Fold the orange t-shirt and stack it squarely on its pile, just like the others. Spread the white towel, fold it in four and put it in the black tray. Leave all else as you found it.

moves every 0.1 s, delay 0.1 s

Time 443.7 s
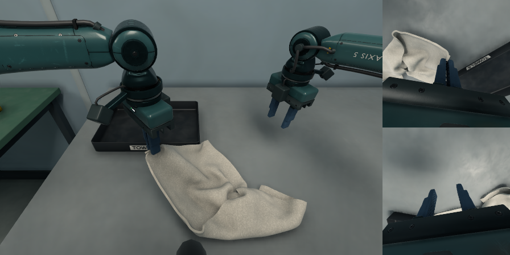C541 R565585360500600505542505409044e605525294 L480576322500600499436501577004e408519300 E500540

L484502477
L484503477500498501500
L487502482
L490502487
L495501493
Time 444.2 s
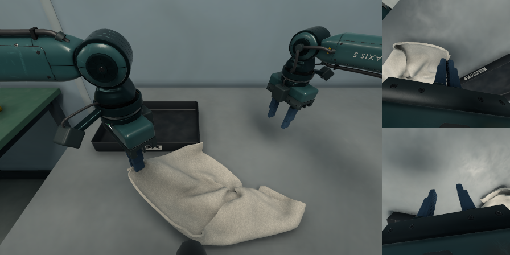C541 R565585360500600505542505409044e605525294 L473577311500600500433500575004e399518295 E500540

hold
L500500500
hold
hold
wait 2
R496500499500499499495 L496502497
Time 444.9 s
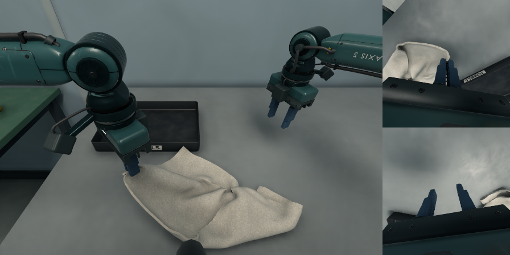C541 R565585360500600505542505409044e605525294 L471578309499600499433500575004e398519294 E500540

R491500497499498499500 L491504494500499500500
R484500495498496499500 L485506491
R480500494498495500495e490494506 L481508489500498500500
R478500493498494499500e489494506 L478510486
R477499492498493499500 L477510485500498500500
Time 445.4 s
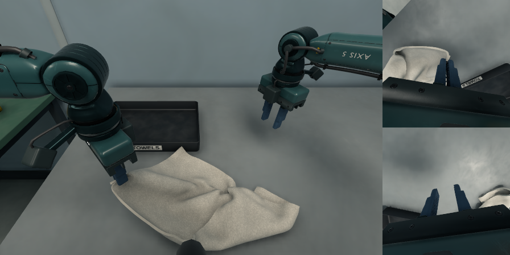C541 R558585358501600503548502412034e602524296 L465581305500600500432500573004e392521290 E500540

R476500492497493499500 L477510485
R476500492497494499500 L477510486500499500500
R476500492498494499500 L476510486500498500500
R476500492498493500500 L476510485
R478500493498494500500 L479509487e482507475
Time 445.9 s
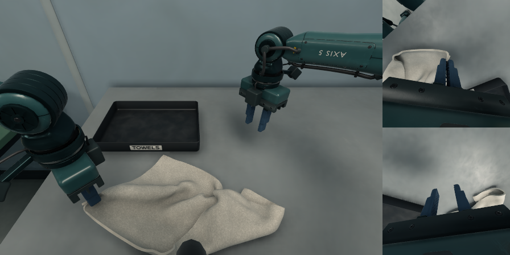C541 R545584353503600499558498418034e596523300 L452586297500600500430500572004e381526278 E500540

R482500494498495499500 L483508489500499500500
R487500496498496499500 L487506492
R491500497 L491504494500499501500
R495500499 L495502497
R498500500500499500500
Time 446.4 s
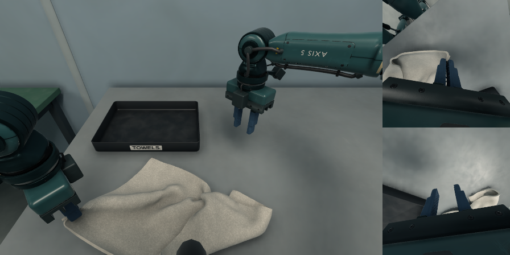C541 R537584351504600496563494423034e590523302 L445589293500600500429500571004e374530268 E500540

R500500500 L500500500
hold
hold
R492500499500499500503
R483500498500498500500
R473501496499496500496
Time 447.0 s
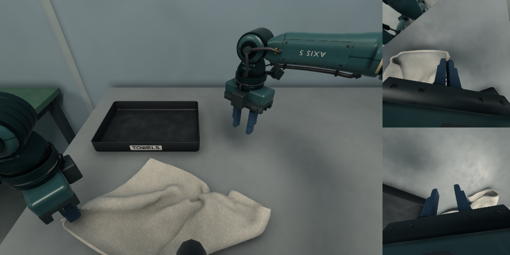C541 R536584351504600496564495424036e589523303 L445589293500600500429500571004e374530267 E500540

R467502495499494500500
R462503494499493499500
R459503494499493499500
R459505494499493500500
R461506494500493500500e468500506
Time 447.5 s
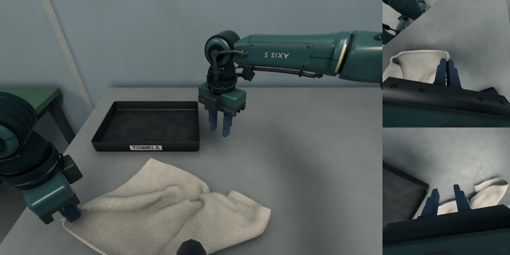C541 R519585348506600495572492431032e576524308 L445589293500600500429500571004e374530267 E500540

R462506494500493500500
R462507495499493499500
R463508495499493499500 L500500500500500499500
R464509495499493500500
R465509495500493500500
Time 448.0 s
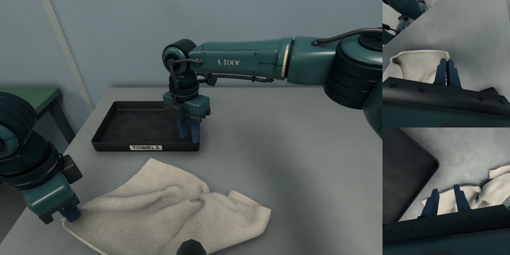C541 R498589346508600494580490441032e557526310 L445589293500600500429500571004e374530267 E500540

R465511495500494500500
R466515495500494499500
R468520495500495499500
R472522495500495499500
R477520497500496500500
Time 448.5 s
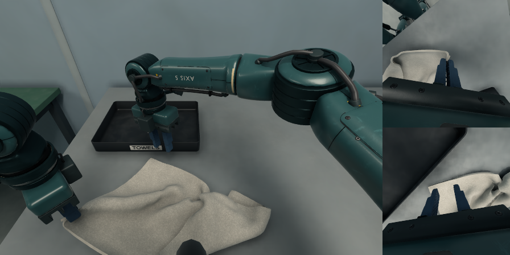C541 R480596343510599494586489450032e539532309 L445589293501600500429500571004e373530267 E500540

R483515498500497500500
R489511498
R494506499500499500500
hold
hold
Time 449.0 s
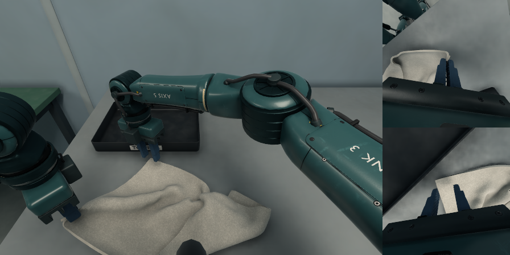C541 R472604342511599494588488454032e529538306 L445589293501600500429500571004e373530267 E500540

hold
R499502502
R497504503
R496508503
R496510503
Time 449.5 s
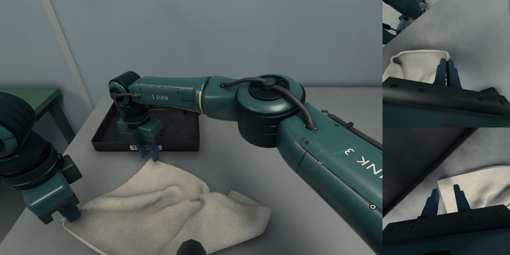C541 R471605343511599494588488455032e528539306 L445589293501600500429500571004e373530267 E500540

R498512502
R499511501
R500509501
R500506500
R500503500
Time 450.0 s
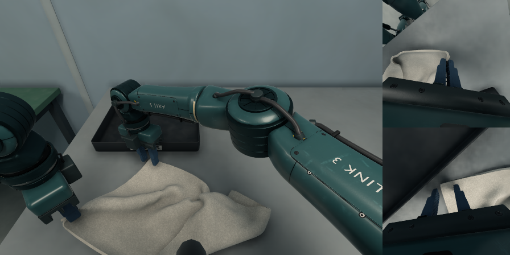C541 R470610344511599494588488455032e525543305 L445589293501600500429500571004e373530267 E500540

hold
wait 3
R500501500
R500503500
R500503500
R500503500
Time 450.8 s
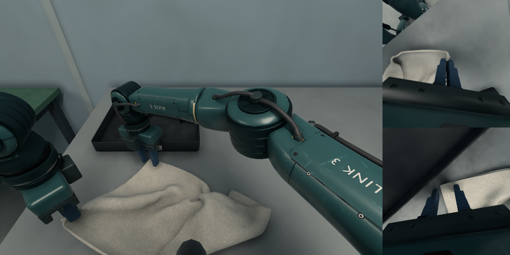C541 R470611344511599494588488455032e525543305 L445589293501600500429500571004e373530267 E500540

R500503500
hold
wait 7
R501503499500500500497
hold
R503502498
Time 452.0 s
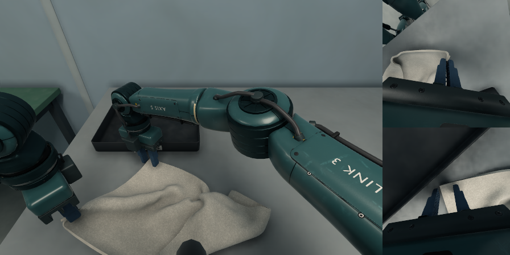C540 R470611344510599495588489455029e525543305 L445589293501600500429500571004e373530267 E500540

R503502498499500500497
R504502498
R504502498499500499497
hold
R503502499500500499497
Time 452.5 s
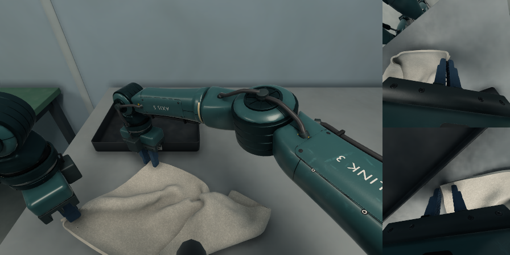C540 R471612343510599495589489455024e527543306 L445589293501600500429500571004e373530267 E500540

R504502498
R504502498499500500497
R504502499
R503502499500501500497
R503502499
